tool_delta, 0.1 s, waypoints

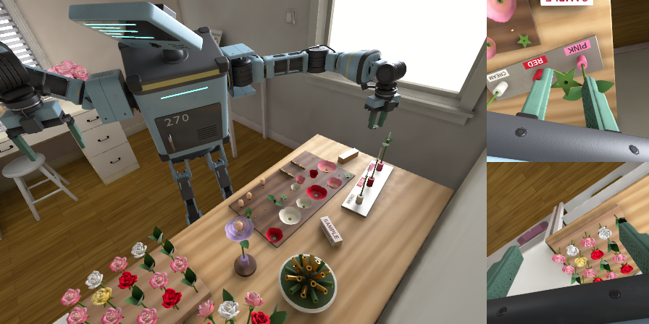R -531 348 533, 0 100 0, 93 0 37, 110. L 478 550 850, 0 100 0, 96 1 29, 34. Base. Camera 780, -6 63 77, 100 9 0

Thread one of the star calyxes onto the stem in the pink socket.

R500500501500500500500 L468533490499500493497 B500500500
